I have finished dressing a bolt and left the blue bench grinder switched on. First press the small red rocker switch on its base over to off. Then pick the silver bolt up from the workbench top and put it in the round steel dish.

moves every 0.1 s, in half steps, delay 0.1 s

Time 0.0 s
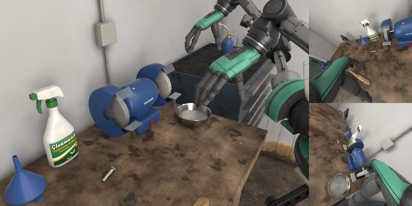C527 R546561476500600500402500482096t515488623i521606624m504606625r487607622l472604602e628568508 L539568384499600500598501518096t515512623i521394624m504394625r487393622l472396602e595551316

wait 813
L500498500
R500502500e502498503 L503490501e494500501
Re504494507 L504480500e491496501
R500500500e507488512 L504472500e492486502
Re508484514 L504468502e497478502
R502502499e510480517 L503464501499500503500e499472503
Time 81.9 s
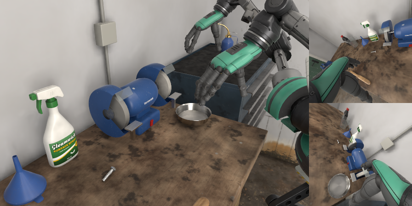C527 R546562476500600500402500482096t515488623i521606624m504606625r487607622l472604602e629567509 L540564384499600500598501518096t515512623i521394624m504394625r487393622l472396602e594550316

Re510480517 L500464500e501470502
Re509480515 L499464498500500500500e502468503
R499500498e508482514 L497468499e502470503
Re509482511 L497472499e502476503
R500498500e507486508 L497478499e499482503
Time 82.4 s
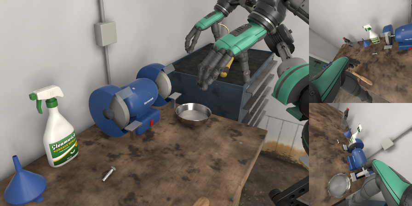C527 R546562476500600500402500482096t515488623i521606624m504606625r487607622l472604602e632560514 L540553385499600499598502518096t515512623i521394624m504394625r487393622l472396602e595541317

Re506492506 L497486499e498490501
R502498499 L497494499502500499500e497498502
L497500499
hold
hold
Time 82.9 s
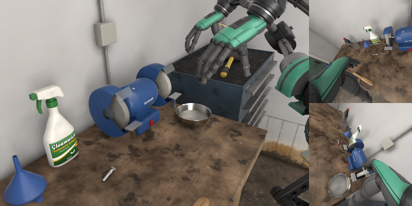C527 R546562476500600500402500482096t515488623i521606624m504606625r487607622l472604602e632559515 L539552385499600500598501518096t515512623i521394624m504394625r487393622l472396602e594540317

hold
hold
hold
hold
hold
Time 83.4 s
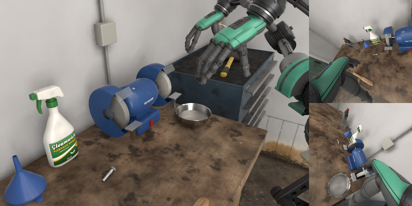C527 R546561476500600500402500482096t515488623i521606624m504606625r487607622l472604602e632559514 L539551384499600500598501518096t515512623i521394624m504394625r487393622l472396602e594540318

hold
hold
hold
hold
hold
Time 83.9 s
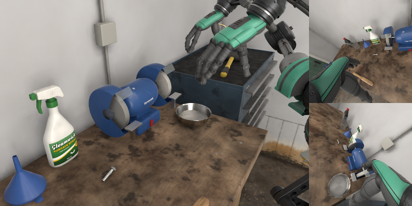C527 R546561476500600500402500482096t515488623i521606624m504606625r487607622l472604602e632559514 L539551384499600500598501518096t515512623i521394624m504394625r487393622l472396602e594540318

hold
hold
hold
hold
hold
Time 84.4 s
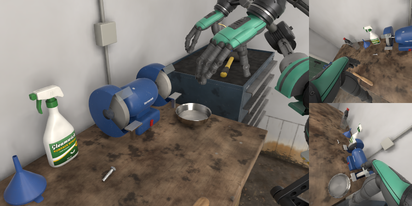C527 R546561476500600500402500482096t515488623i521606624m504606625r487607622l472604602e632559514 L539551384499600500598501518096t515512623i521394624m504394625r487393622l472396602e594540318

hold
hold
hold
hold
hold
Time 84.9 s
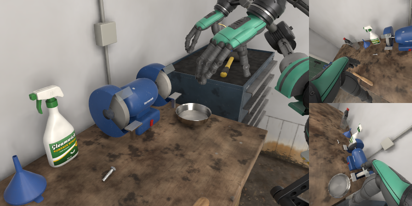C527 R546561476500600500402500482096t515488623i521606624m504606625r487607622l472604602e632559514 L539551384499600500598501518096t515512623i521394624m504394625r487393622l472396602e594540318

hold
hold
hold
hold
hold
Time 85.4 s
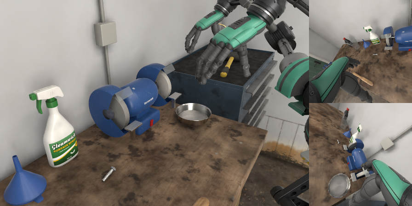C527 R546561476500600500402500482096t515488623i521606624m504606625r487607622l472604602e632559514 L539551384499600500598501518096t515512623i521394624m504394625r487393622l472396602e594540318

hold
hold
hold
hold
hold
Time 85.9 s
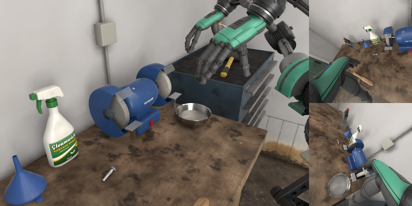C527 R546561476500600500402500482096t515488623i521606624m504606625r487607622l472604602e632559514 L539551384499600500598501518096t515512623i521394624m504394625r487393622l472396602e594540318

hold
hold
hold
hold
hold
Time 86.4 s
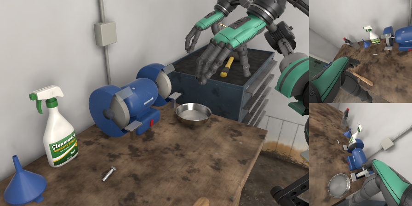C527 R546561476500600500402500482096t515488623i521606624m504606625r487607622l472604602e632559514 L539551384499600500598501518096t515512623i521394624m504394625r487393622l472396602e594540318

hold
hold
hold
hold
hold
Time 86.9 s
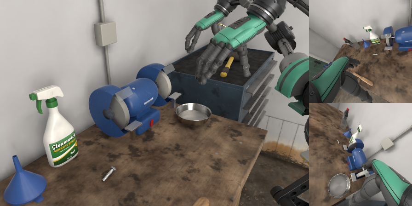C527 R546561476500600500402500482096t515488623i521606624m504606625r487607622l472604602e632559514 L539551384499600500598501518096t515512623i521394624m504394625r487393622l472396602e594540318

hold
hold
hold
Rt502501500i500502499
Rt527518502i501506497m500506499r500502499
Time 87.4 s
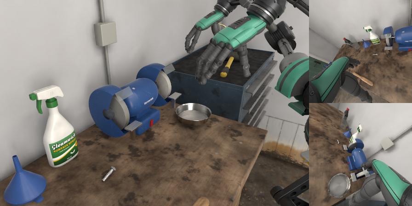C527 R546561476500600500402500482096t515488623i521606624m504606625r487607622l472604602e632559514 L539551384499600500598501518096t515512623i521394624m504394625r487393622l472396602e594540318

Rt554548492i503523487m500519496r499511496l498503498
Rt556575473i505533479m500533488r497525488l495507495
Rt524587456i505532475m500533484r496528484l491514489
Rt488571459i503520481m501522486l490516486
Ri501508491m501510491r498510492l493511489
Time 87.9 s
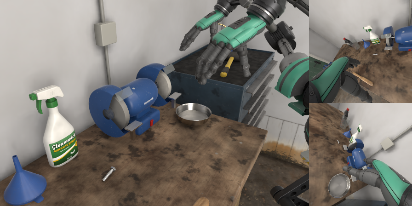C527 R546561476500600500402500482049t579576590i526638604m504643612r484634608l465614596e632559514 L539551384499600500598501518096t515512623i521394624m504394625r487393622l472396602e594540318

Rt489513492i500500499m500505495r499506495l497504495
Rt496499504i501498502m500485510r500498502l499500499
Rt493491512i502487511m500431519r502458519l501484511
Rt484485516i503481513m501396485r506409503l509444512
Rt476481513i502482512m501415449r507406457l516421482
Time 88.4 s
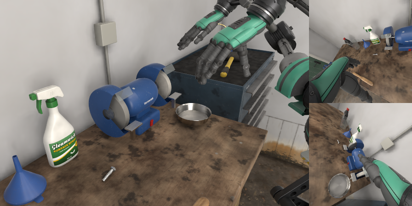C527 R546561476500600500402500482005t556595585i528629611m504602626r484613619l462608599e632559514 L539551384499600500598501518096t515512623i521394624m504394625r487393622l472396602e594540318

Rt480487506i501488506m501463443r504444441l514441453
Rt489492503l510477457
Rt497497501i500499500m500500490
R500500500t500498501i500499500m500500496r500501494l501500494
Rm500500498r500502496l500501496
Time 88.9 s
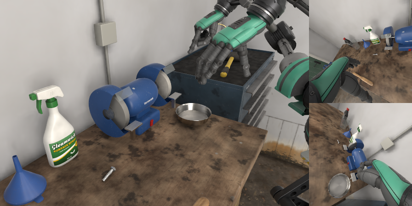C527 R546561476500600500402500482000t533579595i528608623m505540565r490536563l478536558e632559514 L539551384499600500598501518096t515512623i521394624m504394625r487393622l472396602e594540318

Rt500499500i501503498r500500498l500500498
Rr500501499l500501499
R499504503498500504500t499500500l500501499
R496512505494502510500t499500500
R492524510490504518500
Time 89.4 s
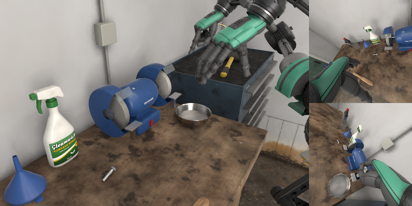C527 R546562476499600499402499482000t533578595i528606624m505540564r490538559l478537555e633560515 L539551384499600500598501518096t515512623i521394624m504394625r487393622l472396602e594540318

R488534512485506525500
R488540514481508530500
R487542513482508532500
R486546511482508532500
R483550510483508534500
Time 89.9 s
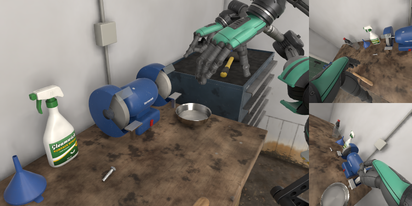C527 R541572479473595485405472490000t533578595i528606624m505540564r490538559l478538555e650572515 L539551385499600500598501518096t515512623i521394624m504394625r487393622l472396602e594540317

R477554509484510533500
R469560507484512533500
R464562498486514527500
R461558489489516521500e497486499
R457556479490516515500e470514516
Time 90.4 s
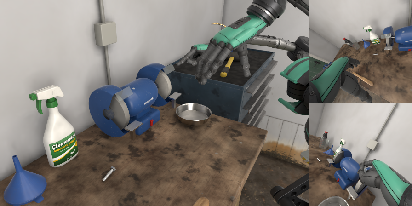C527 R533586480448582477415447506000t533578595i528606624m505540564r490538559l478538555e659573512 L539551385499600500598501518096t515512623i521394624m504394625r487393622l472396602e594540318

R450554462492518507500e433546533
R437550445496524498500
R433538431499530491500
R440528422501532486500
R452528419501534483500
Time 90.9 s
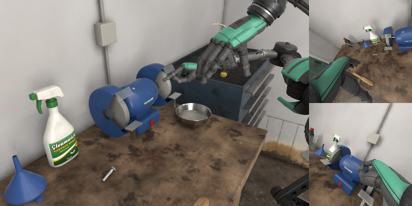C527 R519598469443580483418447523000t533578595i528606624m505540564r490538559l478538555e638581519 L539551385499600500598501518096t515512623i521394624m504394625r487393622l472396602e594540317

R463534422503534482500
R474548429506534483500
R485566439508536486500
R494580455514536492500
R503584470517534497500e409534445
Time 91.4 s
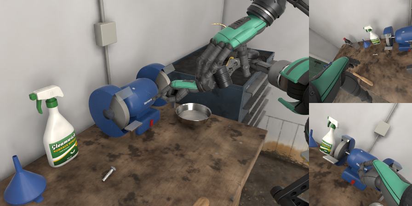C527 R511610451453588501422458546000t533578595i529606624m505540564r490538559l478538555e597587512 L539551384499600500598501518096t515512623i521394624m504394625r487393622l472396602e594540317

R510590485521528499500e432530452
R514596496527520498500
R514588503526514496500
R510564506520508498500
R508536505512504500500
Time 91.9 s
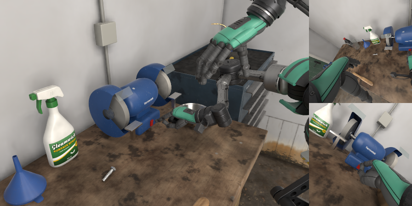C527 R513635448458586529433449554000t533578595i529606624m505540564r490538559l478538555e580597500 L539551384499600500598501518096t515512623i521394624m504394625r487393622l472396602e594540318

hold
hold
hold
hold
hold
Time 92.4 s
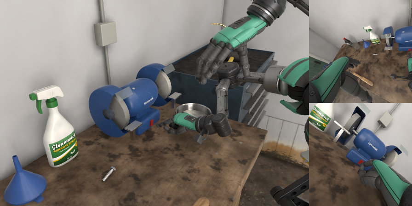C527 R514638449458585533434447552000t533578595i529606624m505540564r490538559l478538555e579598499 L539551384499600500598501518096t515512623i521394624m504394625r487393622l472396602e594540318

hold
hold
hold
hold
hold
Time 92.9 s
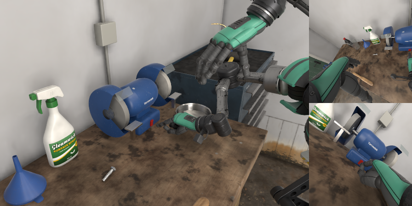C527 R514638449458585533434447552000t533578595i529606624m505540564r490538559l478538555e579598499 L539551384499600500598501518096t515512623i521394624m504394625r487393622l472396602e594540318

hold
hold
hold
hold
hold
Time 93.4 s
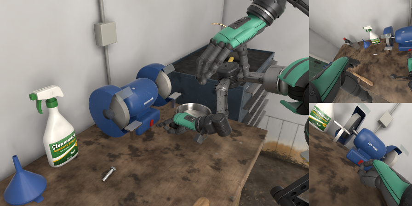C527 R514638449458585533433447552000t533578595i529606624m505540564r490538559l478538555e579598499 L539551384499600500598501518096t515512623i521394624m504394625r487393622l472396602e594540318

hold
hold
hold
hold
hold
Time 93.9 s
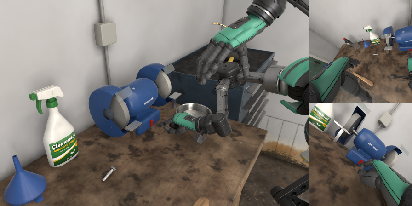C527 R514638449458585533433447552000t533578595i529606624m505540564r490538559l478538555e579598499 L539551384499600500598501518096t515512623i521394624m504394625r487393622l472396602e594540318

hold
hold
hold
hold
hold
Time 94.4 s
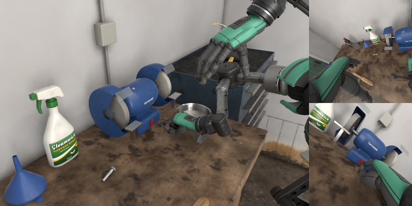C527 R514638449458585533433447552000t533578595i529606624m505540564r490538559l478538555e579598499 L539551384499600500598501518096t515512623i521394624m504394625r487393622l472396602e594540318

hold
hold
hold
hold
hold
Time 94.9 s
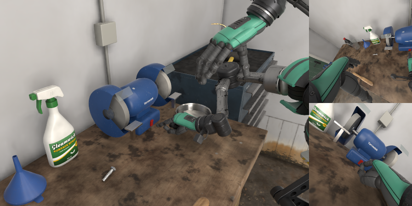C527 R514638449458585533433447552000t533578595i529606624m505540564r490538559l478538555e579598499 L539551384499600500598501518096t515512623i521394624m504394625r487393622l472396602e594540318

hold
hold
hold
hold
R490496511
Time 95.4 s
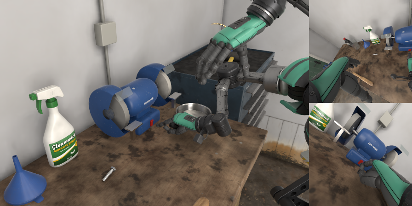C527 R514638449458585533433447552000t533578595i529606624m505540564r490538559l478538555e579598499 L539551384499600500598501518096t515512623i521394624m504394625r487393622l472396602e594540318

R483494522499500498500
R481494523
R485496514
R488498507
R491498505
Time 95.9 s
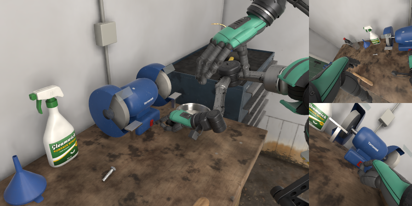C527 R510637453459585532433448553000t533578595i528605624m505540564r490538559l478538555e581597501 L539551385499600500598501518096t515512623i521394624m504394625r487393622l472396602e594540318

R491498508i501505497
R487498510i501506496
R486498511
R486500511i501509494
R487502510i501509495
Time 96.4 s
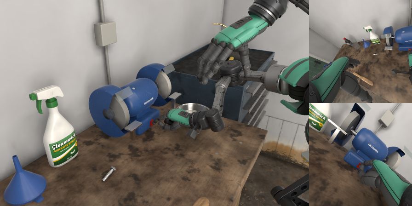C527 R508636453458585532433447552000t533578595i527599624m505540564r490538559l478538555e581596501 L540551384499600500598501518096t515512623i521394624m504394625r487393622l472396602e594540318

R492502507i502512494
R511498496i503515495 L498500501
R531492482498500497500i503517495
R539472472493494488500i502515496
R539456468486488476500i500504499
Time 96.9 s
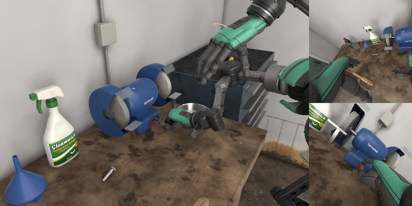C527 R511635452459585532433448552000t533578595i529610619m505540564r490538559l478538555e581596501 L539551385499600500598501518096t515512623i521394624m504394625r487393622l472396602e594540318

R534444468483486471500i499498502e509468511
R528442469483484471500e507468508
R520450472485486474500i500496503e501472502 L498500501
R516462479489490478500i500497502
R507478489493494488500
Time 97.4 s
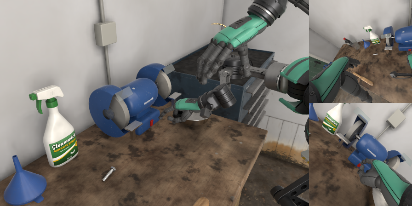C527 R520623444476596516417472549000t533578595i529612620m505540564r490538559l478538555e583590503 L539551384499600500598501518096t515512623i521394624m504394625r487393622l472396602e594539317

hold
R500498500
L503498501
hold
hold
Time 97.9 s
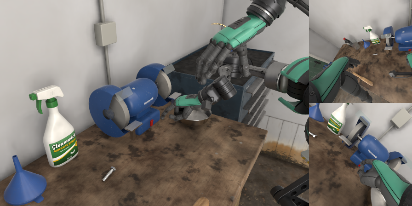C527 R521620442481597512415478547000t533578595i529610621m505540564r490538559l478538555e583589503 L539551385499600500598501518096t515512623i521394624m504394625r487393622l472396602e594539317

hold
hold
hold
hold
hold
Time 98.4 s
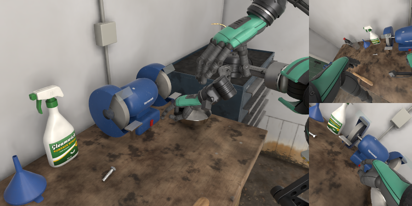C527 R521620442481597512415478547000t533578595i529610621m505540564r490538559l478538555e583589503 L539551384499600500598501518096t515512623i521394624m504394625r487393622l472396602e594539317

hold
hold
hold
hold
hold
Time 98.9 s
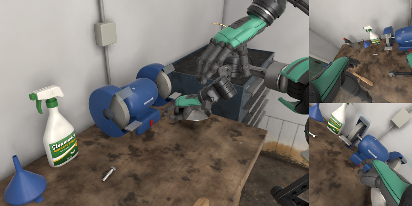C527 R521620442481597512415478547000t533578595i529610621m505540564r490538559l478538555e583589503 L539551384499600500598501518096t515512623i521394624m504394625r487393622l472396602e594539317

hold
hold
hold
hold
hold
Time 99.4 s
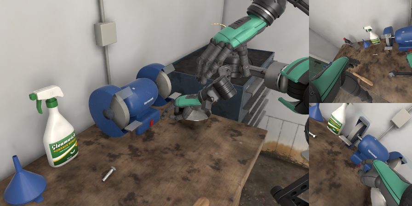C527 R521620442481597512415478547000t533578595i529610621m505540564r490538559l478538555e583589503 L539551384499600500598501518096t515512623i521394624m504394625r487393622l472396602e594539317

hold
hold
hold
hold
hold
